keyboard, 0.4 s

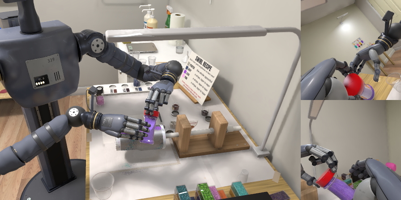R -19 573 683, 81 52 28, 56 -52 -65, 72, tips 15 3 124, 22 90 125, 4 90 125, -13 90 122, -27 90 109. L 24 548 738, -21 77 -61, 30 64 71, 45, tips 15 -16 124, 24 -77 125, 6 -76 125, -10 -43 56, -22 -41 51. Base. Camera 811, 2 56 83, 100 -3 0

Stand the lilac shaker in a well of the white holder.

R> a5 r4 s2 L> d51 r11 w65 i8 q3 l1 x15
